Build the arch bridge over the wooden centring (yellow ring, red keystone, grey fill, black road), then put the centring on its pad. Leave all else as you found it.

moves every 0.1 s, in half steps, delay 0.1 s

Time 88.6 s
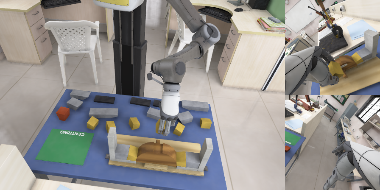C542 R340577497500600500460500408104t509490633i525612635m507613635r489613631e324523604 L525657382494600502503499600042t514479634i526421635m507421635r489453560e581608479

L412518457501508513500t502477495
L424544462500506512500t502477495
L444562474499504510500t502477495
L470568487498504508500t502477495
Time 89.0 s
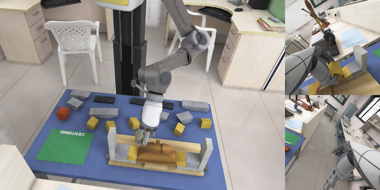C542 R340577497500600500460500408104t509490633i525612635m507613635r489613631e324522604 L505662372486599503509498600042t514479634i526421635m507421635r489453560e566612469

L491558496498502505500t502477495
L504540500t502477495
L506520503t502477495
Lt502477495
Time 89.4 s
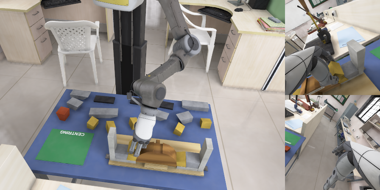C542 R340577497500600500460500408104t509490633i525612635m507613635r489613631e324522604 L501674370482598504511498599042t514479634i526421635m507421635r489453560e559616469

Lt502477495
L501498502t502477495
Lt502477495
L503502501t502477495
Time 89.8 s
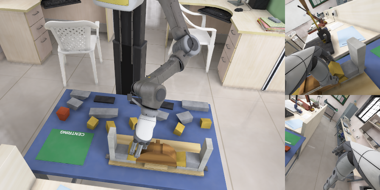C542 R340577497500600500460500408104t509490633i525612635m507613635r489613631e324522604 L501675370482598503511499599042t514479634i526421635m507421635r489453560e558617470

L504510503497498499500t502477495
L505514504t502477495
L505512504t502477495
L505506502t502477495
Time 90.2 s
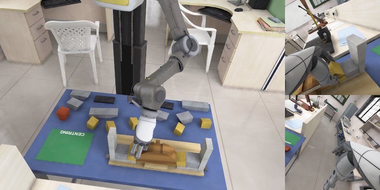C542 R340577497500600500460500408104t509490633i525612635m507613635r489613631e324522604 L501677370482598502510500600042t514479634i526421635m507421635r489453560e558618471

Lt502477495
Lt502477495
Lt502477495
Lt502477495
L501498502t501488498i499506499m500506499
Lt500501500i500501500m500501500
Li500499500m500499500
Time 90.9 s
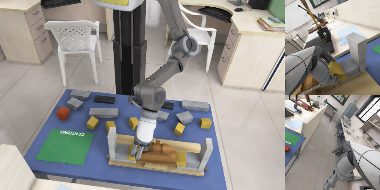C542 R340577497500600500460500408104t509490633i525612635m507613635r489613631e324522604 L502678370483598502510500600042t514480634i526421635m507421635r489453560e558618471

hold
Lt500499500i500499500m500499500
Lt500501500i500499500m500499500
Lt499504500i500495500m500495500
Lt499506500i500493500m500494500r500502505
Lt500503500i500495500r500501505
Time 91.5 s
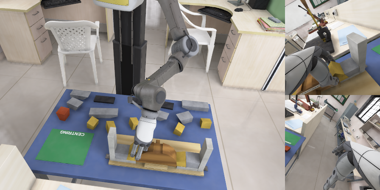C542 R340577497500600500460500408104t509490633i525612635m507613635r489613631e324522604 L502678370483598502510500600049t513483634i526418636m507417635r489453560e558618471

Lr500501506
L501494502t500499500i499500500r500501505
L501484502r500501505
L501466502r500502504
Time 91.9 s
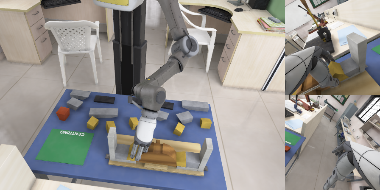C542 R340577497500600500460500408104t509490633i525612635m507613635r489613631e324522604 L502678370483598502510500600057t513486634i526413636m507413635r489455567e558618471

L503446501
L497426506500502500500
L489410513499504498500e525468484
L473414529501506497500
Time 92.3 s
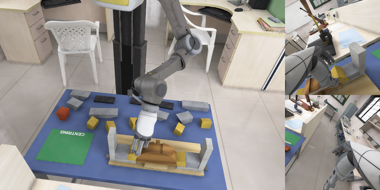C542 R340577497500600500460500408104t509490633i525612635m507613635r489613631e324522604 L501667370483598502510500600056t513486634i525413636m507413635r489457571e561615470

L451426548501508497500
L435446564500510496500
L425462571500510496500
L423474572501510497500
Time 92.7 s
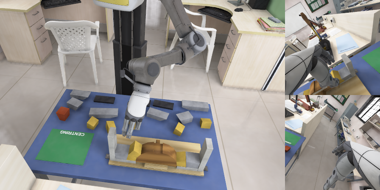C542 R340577497500600500460500408104t509490633i525612635m507613635r489613631e324522604 L492652379485599502515500599056t513486634i525413636m507413635r489457571e564612469

L421482576501510497500
L421488576500510496500e466518496
L423492575500510496500e463518495
L423496575501510497500e457520496
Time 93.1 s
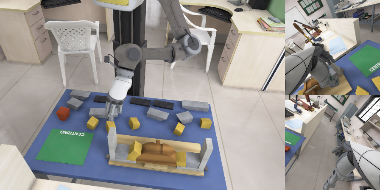C542 R340577497500600500460500408104t509490633i525612635m507613635r489613631e324522604 L475648395489599502522501598056t513486634i525413636m507413635r489457571e559616469

L424498577501510497500
L424500577500510496500
L423504575500508496500
L423508575500508496500
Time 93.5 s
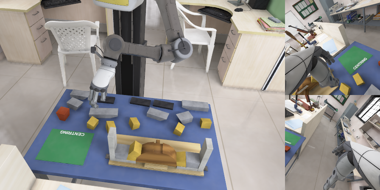C542 R340577497500600500460500408104t509490633i525612635m507613635r489613631e324523604 L459647411492600502529500596056t513486634i525413636m507413635r489457571e549621470

L424512574499510498500
L424516574499510498500e440520508
L426522573500510496500e439518509
L428530572500510496500e437518514
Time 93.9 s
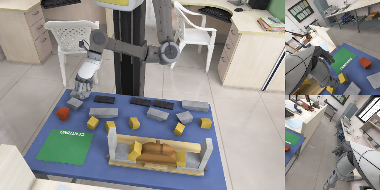C542 R339577497500600500460500408104t509490633i525612635m507613635r489613631e324523604 L442650427495600502535500594056t513486634i525413636m507413635r489457571e536627471

L431538570499508498500e441520521
L434550566499508498500e447522525
L440562561499508498500e452520529
L450574550499508498500e462520530
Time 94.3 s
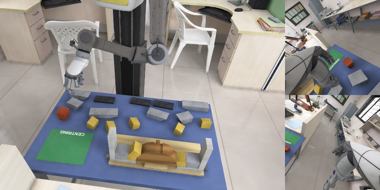C542 R339577497500600500460500408104t509490633i525612635m507613635r489613631e324523604 L426659442498600501541500591056t513486634i525413636m507413635r489457571e523631476

L462584539499506498500e473518529
L474586528499506498500e481516527
L486576517e489512522
L496558509e497508515
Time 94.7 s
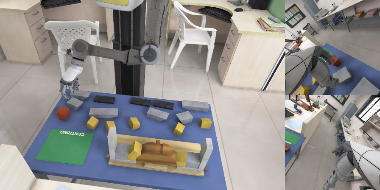C542 R339577497500600500460500408104t509490633i525612635m507613635r489613631e324523604 L417676450500600500545500589056t513486634i525413636m507413635r489457571e517635482

L500538504
L504520503
hold
L504500500
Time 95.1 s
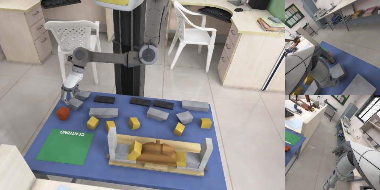C542 R340577497500600500460500408104t509490633i525612635m507613635r489613631e324523604 L416686452500600500546500589056t513486634i525413636m507413635r489457571e516636485

hold
hold
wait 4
L503504501
L503510501
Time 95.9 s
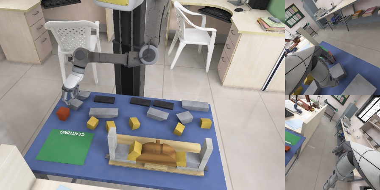C542 R340577497500600500460500408104t509490633i525612635m507613635r489613631e324523604 L416686451500600500546500589056t513486634i525413636m507413635r489457571e516636485

L503520501
L503526501
L503522501
L503514501
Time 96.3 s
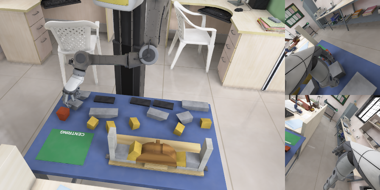C542 R340577497500600500460500408104t509490633i525612635m507613635r489613631e324523604 L416691451500600500546500589056t513486634i525413636m507413635r489457571e516637486

L503506501
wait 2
Lt500498500i500502500m499502500
Lt501495500i500505500m499506500
Lt501492500i500508500m500509500
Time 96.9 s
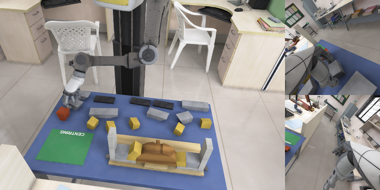C542 R340577497500600500460500408104t509490633i525612635m507613635r489613631e324523604 L416692451500600500546500589055t513485634i525414636m507413635r489457571e516637487

Lt502490500i500505500m500505500
Lt501496500i500506500m500499500
Lt500496499i500503499m500503499
Lt501488498i499507499m500508498r500499497
